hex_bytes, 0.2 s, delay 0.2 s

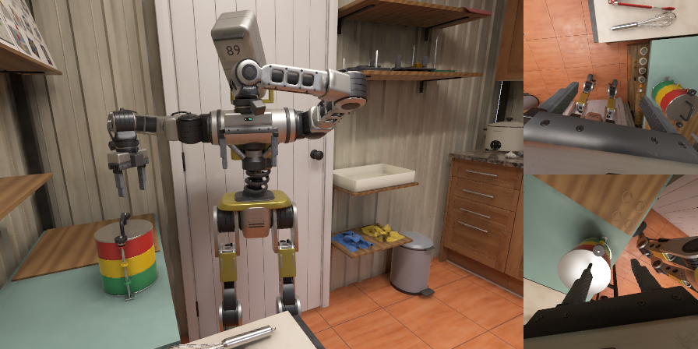R -409 247 874, 0 100 0, 41 0 91, 70. L -34 139 706, 0 100 0, -100 0 -9, 110. Base. Camera 503, -1 23 97, 100 3 0

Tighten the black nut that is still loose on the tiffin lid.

8008008008008008005E3800800800800800800000800800800
